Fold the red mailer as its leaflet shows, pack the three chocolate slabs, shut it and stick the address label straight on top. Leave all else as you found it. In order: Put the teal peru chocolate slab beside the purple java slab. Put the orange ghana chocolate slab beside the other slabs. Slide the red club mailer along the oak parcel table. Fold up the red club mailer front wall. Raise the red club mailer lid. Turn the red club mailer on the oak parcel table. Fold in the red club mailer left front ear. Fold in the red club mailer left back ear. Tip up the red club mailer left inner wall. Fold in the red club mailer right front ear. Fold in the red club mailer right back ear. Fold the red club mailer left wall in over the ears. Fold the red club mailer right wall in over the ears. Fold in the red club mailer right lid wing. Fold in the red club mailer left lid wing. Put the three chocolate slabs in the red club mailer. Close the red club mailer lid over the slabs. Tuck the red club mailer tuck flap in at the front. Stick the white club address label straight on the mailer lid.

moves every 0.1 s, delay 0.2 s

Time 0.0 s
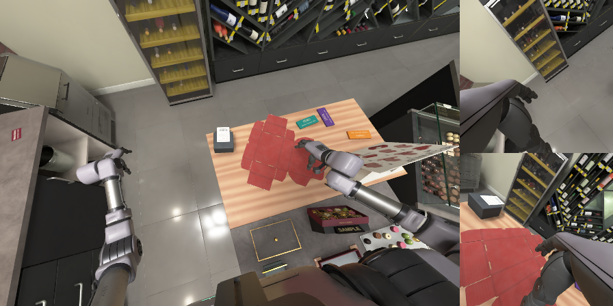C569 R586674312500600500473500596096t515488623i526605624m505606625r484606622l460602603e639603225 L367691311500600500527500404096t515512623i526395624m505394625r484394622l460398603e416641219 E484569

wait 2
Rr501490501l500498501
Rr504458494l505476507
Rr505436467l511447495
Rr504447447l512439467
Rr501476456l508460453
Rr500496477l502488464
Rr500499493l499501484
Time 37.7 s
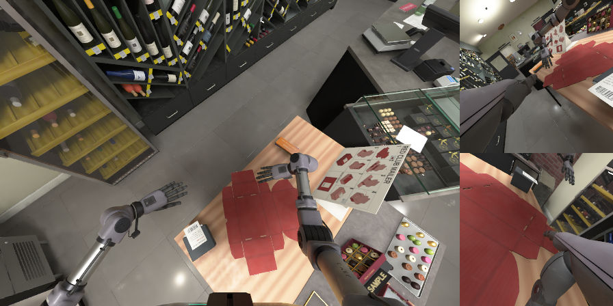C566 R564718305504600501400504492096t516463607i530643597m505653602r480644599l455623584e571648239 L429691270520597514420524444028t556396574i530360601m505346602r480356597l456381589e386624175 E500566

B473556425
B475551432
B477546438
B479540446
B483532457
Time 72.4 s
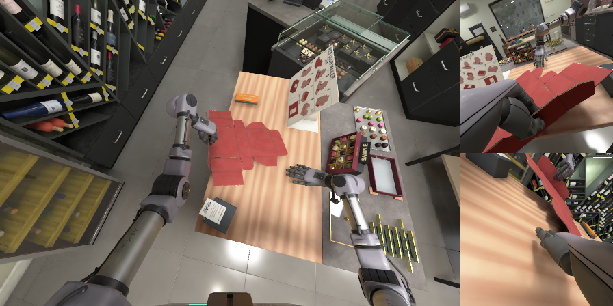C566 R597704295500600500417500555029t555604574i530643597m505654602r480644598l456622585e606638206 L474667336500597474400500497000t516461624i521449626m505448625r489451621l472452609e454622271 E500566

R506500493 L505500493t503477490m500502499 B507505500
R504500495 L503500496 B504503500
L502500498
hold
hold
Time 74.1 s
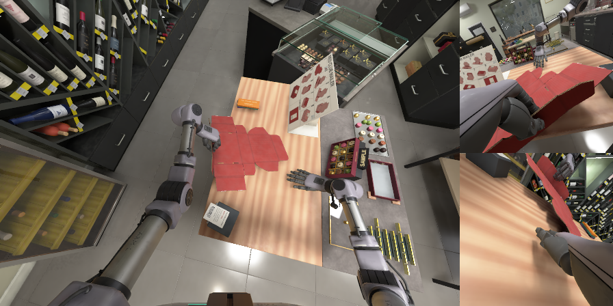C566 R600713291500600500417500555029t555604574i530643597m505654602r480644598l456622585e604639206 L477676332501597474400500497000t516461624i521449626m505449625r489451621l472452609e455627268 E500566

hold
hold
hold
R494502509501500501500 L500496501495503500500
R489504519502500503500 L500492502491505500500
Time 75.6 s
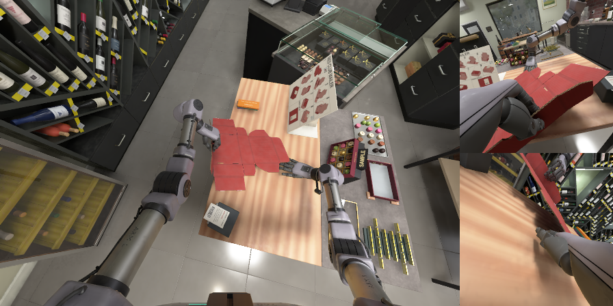C566 R587718310490599506417488555029t555604574i530643597m505654602r480644598l456622585e591644225 L477675332499594466400500501000t515461624i521449626m505449625r489451621l472452609e455620273 E500566

R498498501501500501500 L500509499503500500500
R497495502501500502500 L500517497506500500500
R497494501501500502500 L500521495507500500500
R497494502 L500521495508499500500
R496495503501500501500 L500521496508499500500
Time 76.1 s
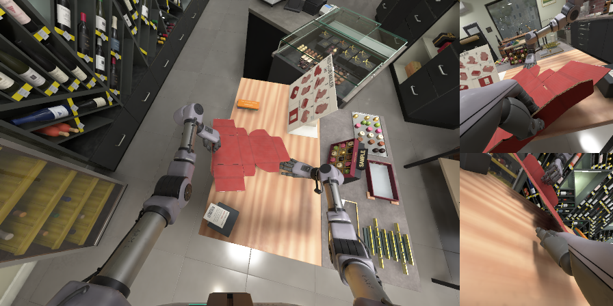C566 R587717311489599507417486555029t555604574i530643597m505654602r480644598l456622585e591644225 L477680331499596471400500501000t515461624i521449626m505449625r489451621l472452609e455623271 E500566

R496495503501500502500 L501521496508499500500
R496494503501500502500 L501521496508499500500
R496494503501500502500 L500521495508499500500
R496495502501500502500 L500521496508500500500
R497495502r500501499 L500521496508500500500
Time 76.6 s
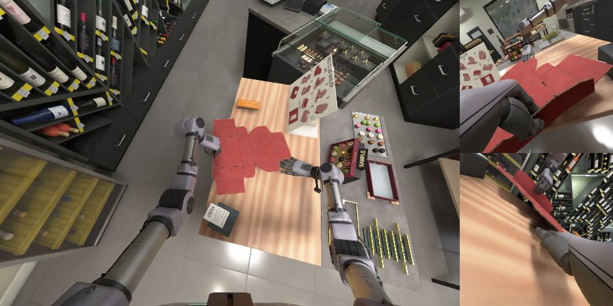C566 R584714312486599509418483554029t555604574i530643597m505654602r480644598l456622585e591644224 L477691330500599485400500499000t515461624i521449626m505448625r489451621l472452609e456632262 E500566

R498496502 L500521496508499500500
R499499500501500500500 L500519496507499501500
L500512498505499501500
L500503499502500500500
hold
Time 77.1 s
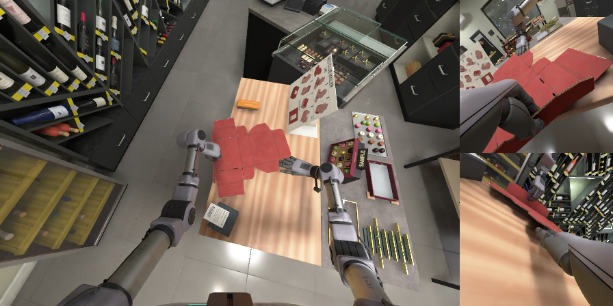C566 R583712313484598511418481554029t555604574i530643597m505654602r480645597l456622585e592644224 L477702328500600499400500498000t515461624i521449626m505448625r489451621l472452609e456638254 E500566

hold
Rr500499501 Lt502483493i499514494m500501499r500502499
Lt500494498i500505498m500501500r500501500
Lt500501500i500499500m500499500r500499500
Ll500499500
L501500500i500499500m500499500r500499500l500498500
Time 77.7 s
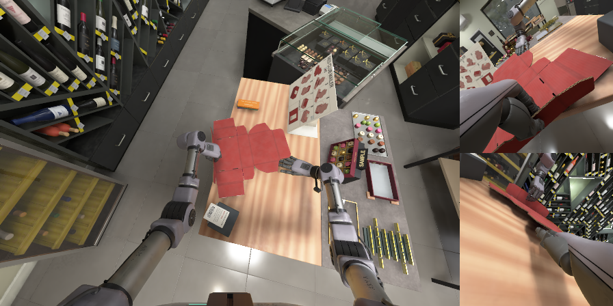C566 R583712313484598511418481554029t555604574i530643597m505654602r480644598l456622585e592644223 L477702328500600499400500498000t515463624i521448626m505448625r489450621l472452609e456639253 E500566

Lt500500499i500499500m500498500r500498500
Lt500502500i500497500m500496500r500496500l499496500
Lt500506500i501491499m500492500r499491500l498492500
Ri500501499 Lt500511500i501487500m500490500r499488500l497487501
Lt500513499i501487499m500488500r499488500l497487500
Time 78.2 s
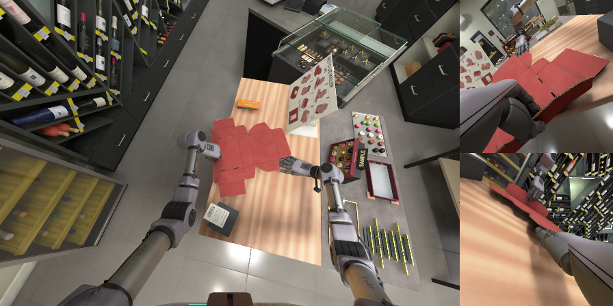C566 R583712313484598511418481554029t555604574i530643597m505654602r480644598l456622585e592644223 L477702328500600500400500498005t515465624i521445626m505445625r489447621l471449609e456639253 E500566

Lt500511500i501489500m500488500r499487501l497486500
Lt500509500i501491500m500489500r499488501
Lt500504500l498491500
Lt500501500l499494500
hold
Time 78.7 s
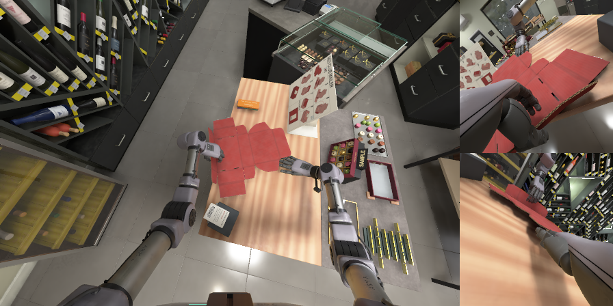C566 R583712313484598511418481554029t555604574i530644597m505654602r480644598l456622585e592644223 L477702328500600500400500498038t515481624i523428625m505428625r487428622l467430610e456639253 E500566

hold
L500501500500499499500
L501505500501496496500
L503509500501494494500
L504512499501492492500
L505513499502491491500
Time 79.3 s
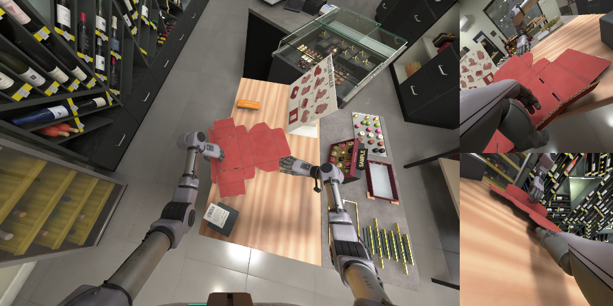C566 R583712313484598511418481554029t555604574i530644597m505654602r480644598l456622585e592644223 L477703328502600500400502495040t515481624i523426626m505426625r487426622l466425610e456640252 E500566

L504513499502491490500
L505513499502491490500
L505513500502491490500
L505513499502492491500
L503510499501495495500
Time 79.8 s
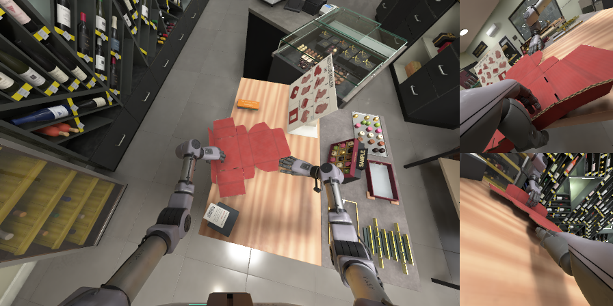C566 R583712313484598511418481554029t555604574i530643597m505654602r480644598l456622585e592644223 L480710328518598505404519480040t515481624i523426626m505426625r487426622l466425610e452643248 E500566

Li500497500
Li500496501
hold
Li500495501m500500501
L501506498
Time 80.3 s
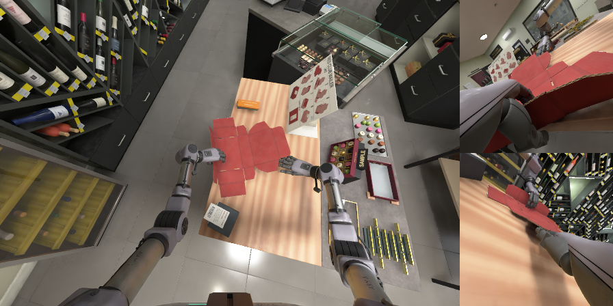C566 R583713313485598511418481554029t555604574i530643598m505654602r480644598l456622585e592644223 L482712328527596508408529473039t515481624i523428625m505426625r487426622l466425610e449644246 E500566

Li500494501
hold
L500506497
Li500501500m500499502
Li500503500
Ri500501498 Lm500499503
Li500503500
